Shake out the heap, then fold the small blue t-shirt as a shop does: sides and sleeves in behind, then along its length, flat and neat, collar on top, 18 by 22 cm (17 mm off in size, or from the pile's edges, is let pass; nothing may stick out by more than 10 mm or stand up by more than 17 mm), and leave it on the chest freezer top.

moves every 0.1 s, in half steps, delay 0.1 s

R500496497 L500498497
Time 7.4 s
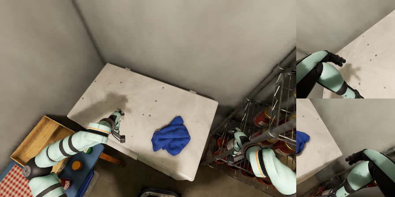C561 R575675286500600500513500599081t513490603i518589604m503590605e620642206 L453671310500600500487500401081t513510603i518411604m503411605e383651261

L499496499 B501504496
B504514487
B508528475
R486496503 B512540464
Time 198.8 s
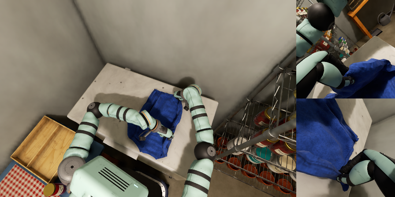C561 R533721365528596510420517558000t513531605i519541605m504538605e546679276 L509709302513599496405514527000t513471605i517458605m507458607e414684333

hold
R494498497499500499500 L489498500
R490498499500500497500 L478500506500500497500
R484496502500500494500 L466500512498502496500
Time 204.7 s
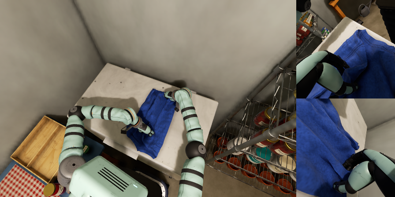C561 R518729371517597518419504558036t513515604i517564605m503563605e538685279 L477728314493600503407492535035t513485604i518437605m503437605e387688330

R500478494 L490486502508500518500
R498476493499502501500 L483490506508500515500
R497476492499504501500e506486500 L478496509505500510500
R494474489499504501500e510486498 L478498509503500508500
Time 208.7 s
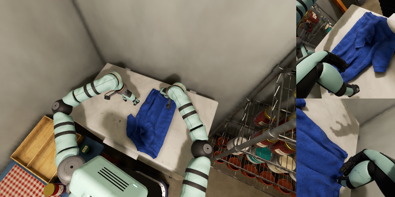C561 R510713366517598508430507571011t512528605i517551606m503551606e543676278 L456701355483598512408479532044t513489604i518432605m504432605e379666329

R501498496 L495496511
hold
hold
hold
hold
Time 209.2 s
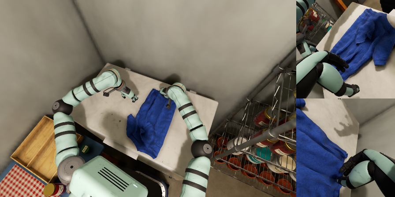C561 R510713366517598508430507571011t512528605i517551606m503551606e543676278 L455700359483598513408479532044t513489604i518432605m504432605e379667330

hold
R503498494
hold
R501496496
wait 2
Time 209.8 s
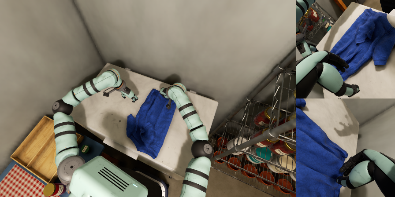C561 R510713366517598508430507571011t512528605i517551606m503551606e543676278 L455700359483598513408479532044t513489604i518432605m504432605e379667330

L512498511500500497500
R504498498 L523502525500502494500
R508502500501498501500 L534508537501502493500
R508504500 L542512545501502490500
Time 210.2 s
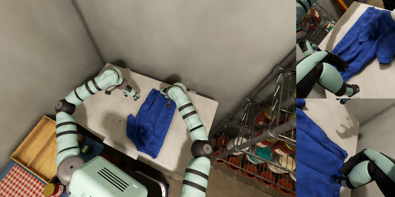C561 R510713366517598508430507571011t512528605i517551606m503551606e543676278 L458701363485598513407482533044t513489604i518432605m504432605e382668331

R510506501501498501500 L545516548502502489500
R510508501503498503500 L544520547504502490500
R510510501503498503500 L542524543502502489500
R511512500501496501500 L542526540502500489500
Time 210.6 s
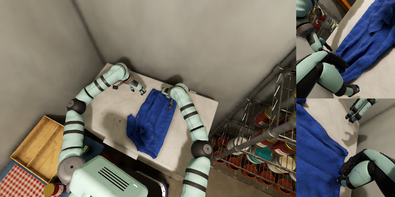C561 R512715367515598510428504570011t512528605i517551606m503551606e543678278 L468706374493599514407489535044t513489604i518432605m504432605e393673334

R511516500501496501500 L541530538504500490500
R511518502503498503500 L539534537504502490500
R514522502503496503500 L538540533502502489500
R513526501503496503500 L535544530501502490500
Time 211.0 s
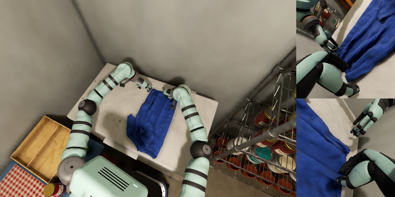C561 R515720369513598511426502568011t512528605i517551606m503551606e542680278 L477714383501599515407496536044t513489604i518432605m504432605e405678334

R511524500503498503500 L528538523501502493500
R510518498503498503500 L519528512503500494500
L510514504
L501502499503500500500
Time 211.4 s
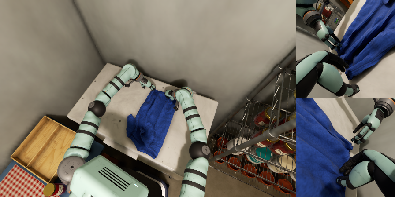C561 R517725370511599513425500566011t512528605i517551606m503551606e541684278 L482722389506599515407501536044t513489604i518432605m504432605e416681333

R498496496
hold
hold
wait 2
L498494493
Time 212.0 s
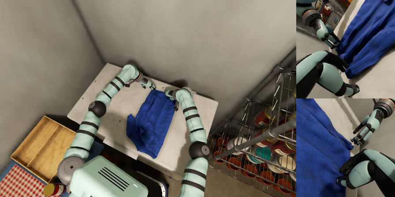C561 R517725370511599513425500566011t512528605i517551606m503551606e541684278 L482722389506599516407500537044t513489604i518432605m504432605e417681333

hold
hold
hold
R500500494 L500502494
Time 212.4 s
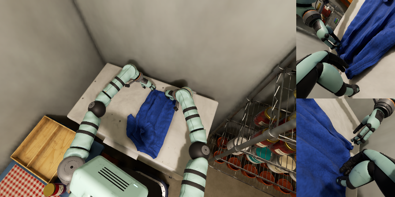C561 R517725370511599513425500566011t512528605i517551606m503551606e541684278 L482722389506599516407500537044t513489604i518432605m504432605e416681333

R500504494 L503508491
R498508496 L504516490
R498512496 L505522491
R498514496 L504526493
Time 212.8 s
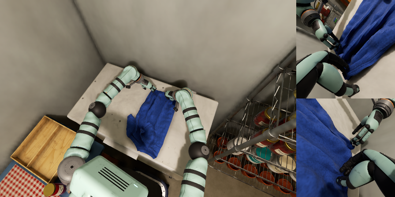C561 R517727370511599513425500566011t512528605i517551606m503551606e541685278 L483726388506599516407500537044t513489604i518432605m504432605e416683333

R501512496 L503524494
R501508496 L501518493
R498504496 L501512493
L500504494
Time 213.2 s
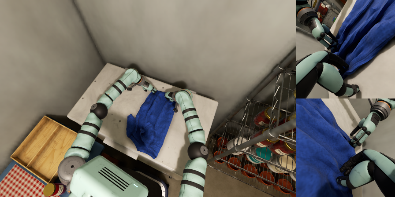C561 R517730370511599513425500566011t512528605i517551606m503551606e540686278 L484731387506599516407500536044t513489604i518432605m504432605e418686332

hold
hold
Lt500495500i500505500m500505500
hold
Li500505500m500505500
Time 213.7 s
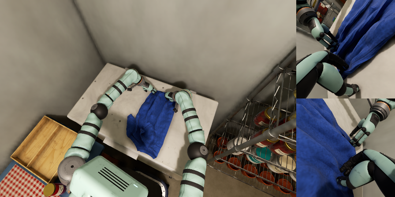C561 R517731370511599513425500566011t512528605i517550606m503551606e540687278 L484732387506599516407500537039t513486604i518434605m504435605e418686332

Lt500496500i500504500m500505500
Lt500496500i500504500m500505500
Li500504500m500505500
Lt499496500i500504500m500505500
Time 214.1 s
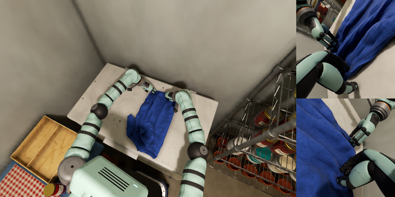C561 R517731370511599513425500566011t512528605i517550606m503551606e540687278 L484731387506599516407500537029t513482604i518439605m504441605e418686332

Lt499496500i500504500m500505500
Lt500496500i500504500m500505500
Lt500496500i500504500m500505500
Lt500496500i500504500m500505500
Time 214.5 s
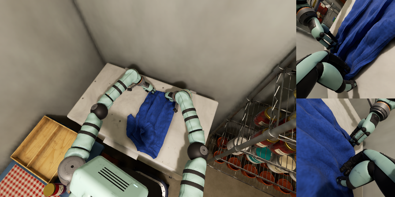C561 R517731370511599513425500566011t512528605i517550606m503551606e540687278 L484731387506599516407500537020t513477605i518444605m504447605e418686332

Lt500496500i500504500m500505500
Lt500495500i500505500m500505500
Lt500495500i500505500m500505500
L498498496t500495500i500505500m500505500
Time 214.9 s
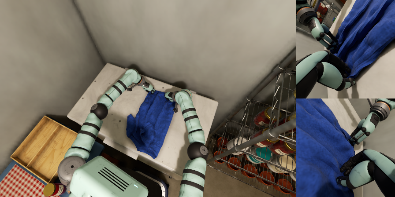C561 R517731370511599513425500566011t512528605i517551606m503551606e540687278 L484731387506599516407500537009t513472605i518448605m504453605e418686332

Lt500495500i500506500m500505500
Lt500495500i500506500m500505500
Lt500495500i500507500m500506500
Lt500494500i500507499
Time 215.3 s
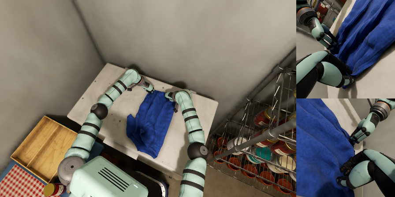C561 R517731370511599513425500566011t512528605i517551606m503551606e540687278 L484731387506599516407500537000t513468605i518453606m504458606e418686332

L498500496t500493499i500508498
Lt500492498i500506498m500504498
Lt501484494i499510496m500507496
Lt502477491i498514494m501509495
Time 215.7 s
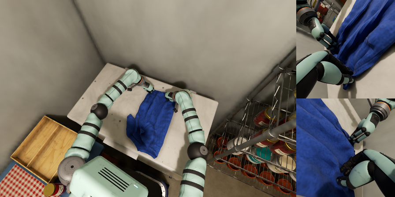C561 R517731370511599513425500566011t512528605i517551606m503551606e540687278 L484731387506598516407500537000t512468606i518457606m503459607e418686332

L498498496t503475490i498514494m501510495
hold
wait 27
R500500494 L500494497
R500502494 L500490497
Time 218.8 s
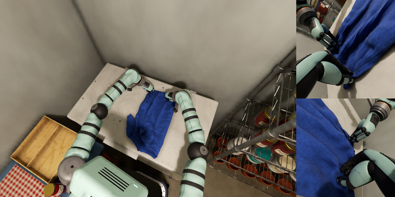C561 R517731370511599513425500566011t512528605i517551606m503551606e540687278 L484731387506599516407500537000t512468606i517459605m506460607e418686332

R501502496 L498490496
R501502496 L497490497
L492492500
Rt501500500i500501499 L487494502
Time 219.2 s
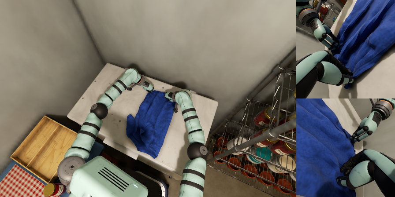C561 R517731370511599513425500566011t512528605i517550606m503551606e540687278 L484730388506599516407500536000t512468606i517459605m506460607e418685332

L484496502
L484496502
Ri501500500 L484496502
R500500494 L486496500
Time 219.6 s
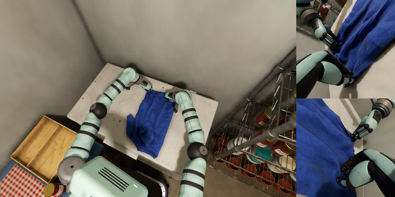C561 R517731370511599513425500566011t513528604i517551605m503551605e540687278 L481730389506599516407500537000t512468606i517459605m506460607e417685333

L487498502
L486498503
L486496500
Ri500499501 L486496500
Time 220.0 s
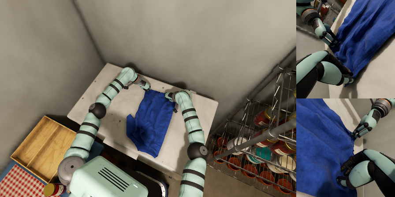C561 R517731370511599513425499566011t513528604i518552605m503551606e540687278 L478730390507599516407500536000t512468606i517459605m506460607e416685333

L489498500i499513494
Ri499498500 L490498499
hold
Ri499497499
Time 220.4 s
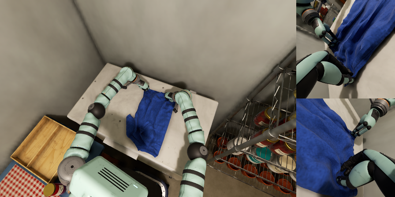C561 R517731370511599513425499566011t513528604i518553606m503551606e540687278 L476730391507598516407500537000t512468606i517459605m506460607e414686333

hold
Ri500497499
hold
hold
Rt500498501
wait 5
Rt499498500
hold
hold
hold
hold
Rt500498500
hold
hold
R500486494
R498468493t500499500
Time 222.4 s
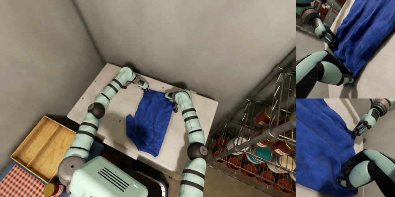C561 R517731370511599513425499566011t512527604i518551605m503551605e540687278 L476730391506599516407500537000t512468606i517458605m506460607e414686333

R494456492500498500500i501500500 L498496496t503475490
R488450486t500501500i500501500
R478454479499496501500
R467462474496494502500e506482500
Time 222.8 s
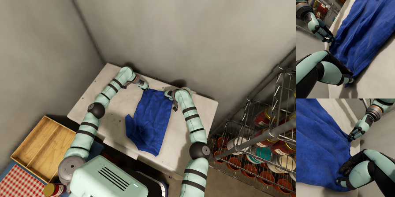C561 R515723369511599513424500565012t512526604i518550605m503551605e542684277 L476730391506599516407500537000t512468606i517459605m506460607e414686333

R454470470494494503500e506486500
R444476466496494504500e504496498
R448484468497494503500
R460490473
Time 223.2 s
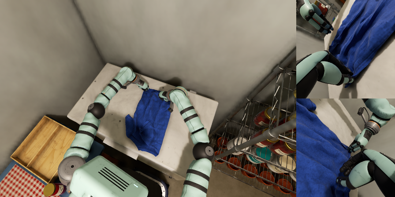C561 R506717363509599511422500562011t512527604i518550605m503551605e545682277 L476730391506599516407500536000t512468606i517459605m506460607e414686333

R478496482499498501500
hold
R500498497
hold
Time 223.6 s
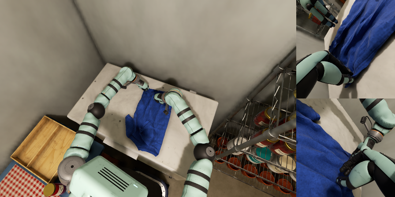C561 R500716359508599510420500561011t512527604i518550605m503551605e546682276 L476730391506599516407500537000t512468606i517459605m506460607e414685333

Rt500497500i500504500m500503500
R491498495t500492500i500509500m500508500
R483498492499498501500t500487500i500514500m500513500
R473500491497496503500t500483500i500517500m500517500
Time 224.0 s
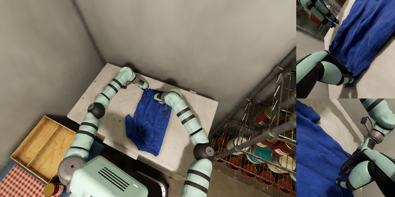C561 R499717359508599510420500560021t512523604i518556605m503556605e546682276 L476730391506599516407500537000t512468606i517459605m506460607e414685333

R466502490497496503500t500486500i500513500m500513500
R463502490499496501500
R461502488499496501500
R460502487497496503500
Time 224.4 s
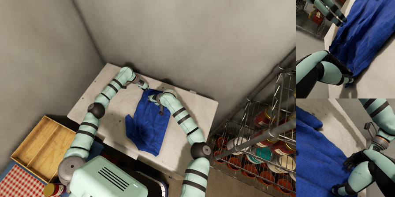C561 R491718357506600508418500558051t512507605i518571605m503571606e543683277 L476730391506599516407500537000t512468606i517459605m506460607e414685333

R464502488497496503500
R470502491499496501500
R478500491499496501500
R490498493
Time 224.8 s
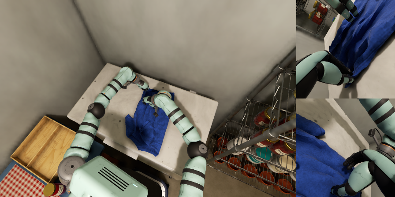C561 R484719355504600506417500555053t512506605i518572605m503572606e539683279 L476730391506599516407500537000t512468606i517459605m506460607e414685333

hold
hold
R501498501t500503500i500497500m500497500
R500502506500498500500t500509500i500491500m500491500
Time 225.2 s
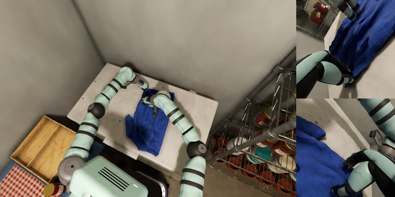C561 R483719355504600506416500555053t512506605i518571605m503572606e539684279 L476730391506599516407500537000t512468606i517459605m506460607e414685333

R500504511500494500500t500512500i500487500m500488500
R500506514499494501500t500512500i500488500m500488500
R500508511499494501500t500511500i500493500m500494500
R502510510500494500500t500503500i500496500m500494500
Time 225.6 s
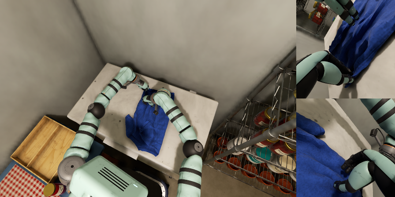C561 R483721358503600505414500552027t512519605i518558605m503559606e535684280 L476730391506599516407500537000t512468606i517459605m506460607e414685333

R502512504500496500500t500504500i500497500
R500512500500496500500t501503499m500497499
R501512499t500502500
R501512499500498500500t500504499i500498499m500498499
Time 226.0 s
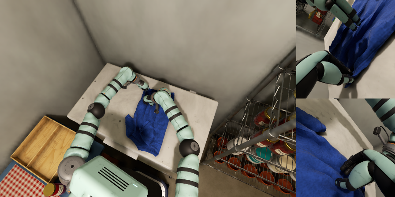C561 R483724360503600505412500548018t513524604i518555605m503554605e531685281 L476730391506599516407500537000t512468606i517459605m506460607e414685333

R501514499t501510497i500494498m500497499
R500516497501498501500t500499500i500500501m500501500
R500516497t500497501i500502501m500502501
R501516499500498500500
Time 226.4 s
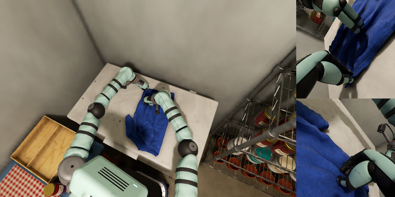C561 R483728360502600505412500547013t513528603i518552605m503553604e529686281 L476730391506599516407500537000t512468606i517459605m506460607e414685333

R501514499
R501510496
hold
hold
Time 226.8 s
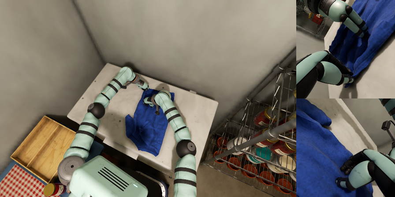C561 R483732361502600504411500546017t513525604i518554605m503554605e528688281 L476730391506599516407500537000t512468606i517459605m506460607e414685333

hold
Rt500497500i500502500m500502500
R498498496t500492500i500508500m500508500
Rt500487500i500513500m500513500
R501498496t500482500i500518500m500516500
R501500496t500477499i500523499m500519499
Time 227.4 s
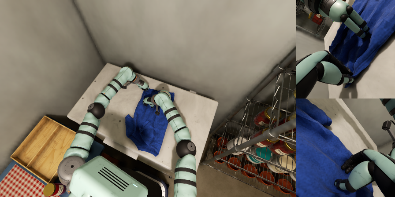C561 R483732361502600505411500546030t513518604i518561605m503561605e528688281 L476730391506599516407500537000t512468606i517459605m506460607e414685333

R501500496t500473497i500527497m500523498
Rt501471493i500525495m501526497
R501500496t501477492i500518493m501522497
Rt501486493i500503499m501514497
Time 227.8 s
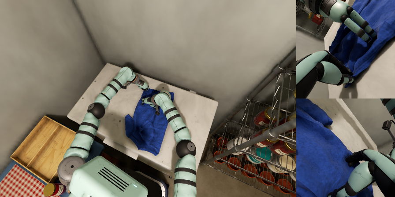C561 R483732361502600505411500546081t513490603i518591603m503588604e528688281 L476730391506599516407500537000t512468606i517459605m506460607e414686333

R501498496t501502501i500494503m500505499
R501498496t499510505i500492504m500493502
R501500496t499511506m499490504
R501502496i500496502m499491503
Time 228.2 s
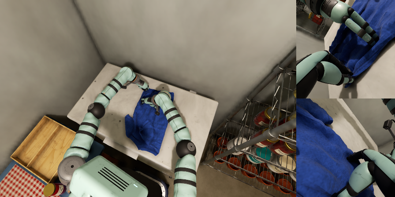C561 R483733361502600505411500546081t514482600i518593603m504599602e527689281 L476730391506599516407500537000t512468606i517459605m506460607e414685333

Rt500504502i500496502m500492502
Rt500504501m500492501
Rm500492501
R504504496t500504501i501498501m500492502
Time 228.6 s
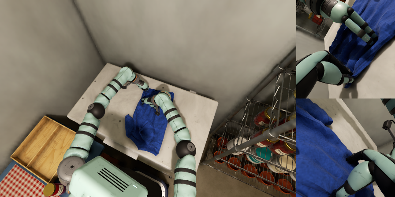C561 R483733361502600505411499546081t513488603i517589604m503592604e527689281 L476730391506599516407500537000t512468606i517459605m506460607e414685333

hold
Ri501498501
R505504494t500503501
R505502494m500494502
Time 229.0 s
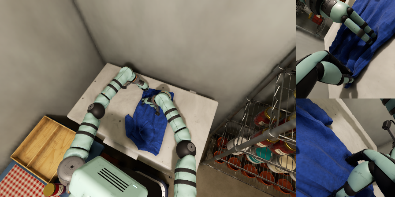C561 R483732361501600505411499546081t513489603i518588605m503590605e528689281 L475730391506599516407500537000t512468606i517459605m506460607e414685333

hold
R503504494
R505504494
Ri499500500m501494501
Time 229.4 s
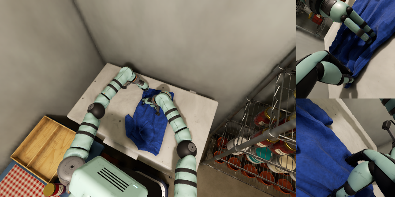C561 R483732360501600505411499546081t513491604i518588605m503590606e528689281 L476730391506599516407500537000t512468606i517459605m506460607e414685333

hold
Ri500501500
R504502493
hold
R505504494t501500500
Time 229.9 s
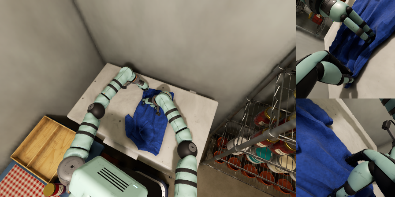C561 R484732360502600505411499546081t513492604i518588605m503589606e529689281 L476730391506599516407500537000t512468606i517459605m506460607e414685333

Rt501500499i500502499m500496500
R505502494m500496501
hold
Ri500503499
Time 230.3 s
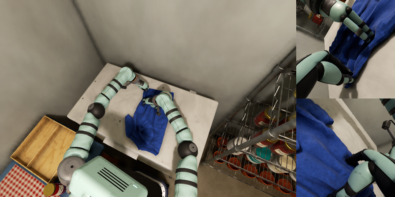C561 R484732360502600505411499546081t513492603i518587605m503589605e530689280 L476730391506599516407500537000t512468606i517459605m506460607e414685333

Rt501501500i501504499m501497501
R503502494t500500501
Rt499498501i500503499
Ri499500500
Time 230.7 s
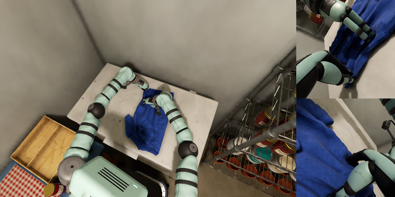C561 R484732360502600505411499546081t513492603i518590604m503589606e530689280 L476730391506599516407500537000t512468606i517459605m506460607e414685333

Rt500498499i500499500
Rt500499499i500498501m500497500
hold
hold
